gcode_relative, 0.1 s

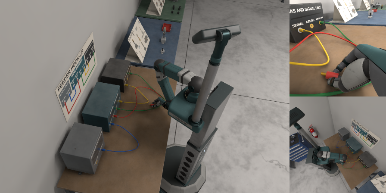R 398 -14 863, 57 44 -69, 61 -79 0, 3, tips 16 34 124, 16 59 126, 6 44 66. Base. Camera -339 1058 2438, 41 -52 -75, -76 -64 4

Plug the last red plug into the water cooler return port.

G91 G1 X0.3 Y-0.2 Z4.1 A0.0 B0.0 C0.0 S0.0
M100 (thumb) 0.5 3.7 -2.5
M100 (index) 1.0 -3.9 -2.5
M100 (middle) 0.1 0.4 -1.3
